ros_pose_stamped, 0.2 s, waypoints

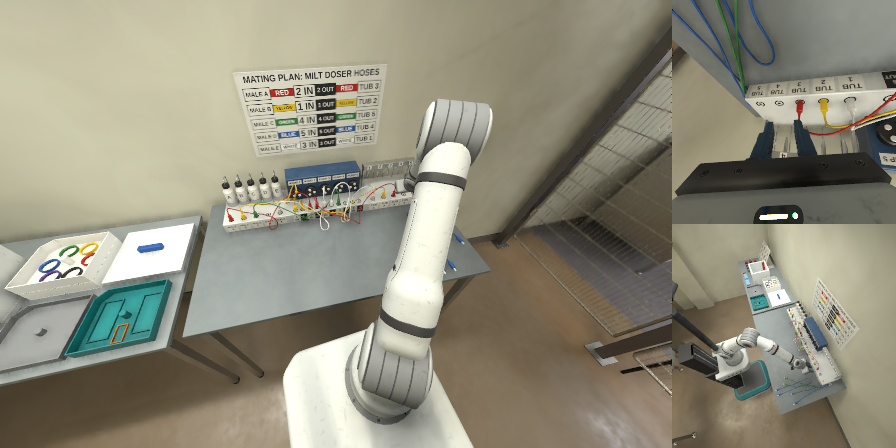R 635 -381 150, 59 -31 -74, 27 94 -18, 28. Base. Head -17 47. Camera 0 127 747, 65 -20 -73, -29 -96 0
pose: {position: {x: 0.6352, y: -0.3815, z: 0.1496}, orientation: {x: 0.100, y: 0.929, z: -0.133, w: 0.332}}
gripper: {position: 0.0277}
base: {forward: 0.0000, left: 0.0000, turn_left: 0.000}
head: {pan: -0.299, tilt: 0.821}

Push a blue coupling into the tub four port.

pose: {position: {x: 0.6313, y: -0.3828, z: 0.1507}, orientation: {x: 0.115, y: 0.932, z: -0.156, w: 0.307}}
base: {forward: -0.0001, left: 0.0000, turn_left: 0.000}
head: {pan: -0.298, tilt: 0.818}
